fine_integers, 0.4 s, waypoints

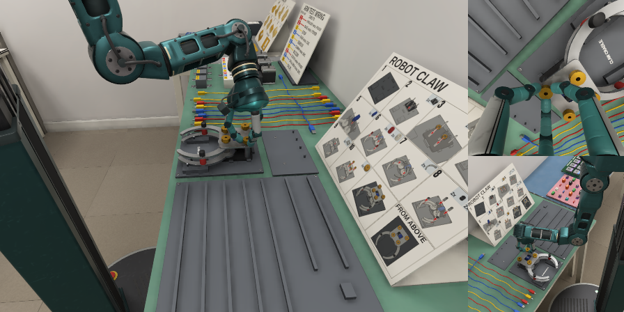R 370 -85 66, 0 0 -100, 18 98 0, 19, tips 0 -18 152, 15 9 152, -15 9 151. Base. Camera 17 -581 446, 43 69 -58, 84 -54 -2
37050,-8498,6599,2777,31274,-26,1925,0,-1840,15151,1548,894,15191,-1515,874,15072,0,0,0

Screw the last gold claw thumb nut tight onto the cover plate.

37040,-8498,6693,7122,30670,-48,2566,0,-2185,15167,1824,1095,15236,-1782,1013,15093,1,6,-2
